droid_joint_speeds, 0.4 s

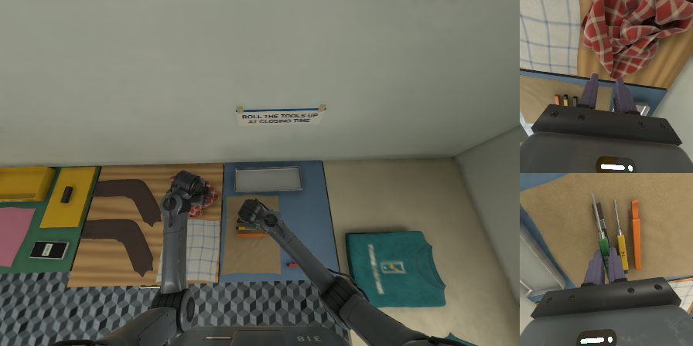R joints 3 -1 -41 83 -21 -86 -26, 331 32 53, 0 0 -100, -100 4 0, 13. L joints -2 -4 7 99 -30 -97 -68, 412 237 115, 0 0 -100, 100 0 0, 30. Torso joints 612. Base. Head 0 69. Camera 216 0 919, 36 0 -93, 0 -100 0

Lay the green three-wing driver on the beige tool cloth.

[0.10, -0.02, -0.13, -0.24, 0.03, 0.16, 0.01, 1.00, 0.00, 0.00, 0.00, 0.00, 0.00, 0.00, 0.00, 0.68, 0.000, 0.000, 0.000, 0.000, 0.00, 0.00]
